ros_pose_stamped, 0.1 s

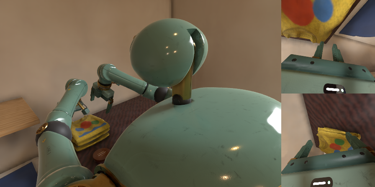R 666 -114 143, 43 9 -90, -88 -19 -44, 110. L 713 62 109, 48 26 -84, -21 96 18, 29. Base. Camera -72 265 487, 69 -64 -35, -70 -72 -6
right_pose: {position: {x: 0.6664, y: -0.1143, z: 0.1430}, orientation: {x: -0.758, y: 0.613, z: -0.143, w: 0.172}}
right_gripper: {position: 0.1099}
left_pose: {position: {x: 0.7130, y: 0.0622, z: 0.1092}, orientation: {x: -0.080, y: 0.956, z: 0.114, w: 0.259}}
left_gripper: {position: 0.0289}
base: {forward: 0.0000, left: 0.0000, turn_left: 0.000}

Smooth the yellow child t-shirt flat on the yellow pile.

right_pose: {position: {x: 0.6662, y: -0.1143, z: 0.1429}, orientation: {x: -0.758, y: 0.613, z: -0.142, w: 0.172}}
right_gripper: {position: 0.1100}
left_pose: {position: {x: 0.7243, y: 0.0612, z: 0.0963}, orientation: {x: -0.072, y: 0.954, z: 0.129, w: 0.262}}
base: {forward: 0.0001, left: 0.0000, turn_left: 0.000}
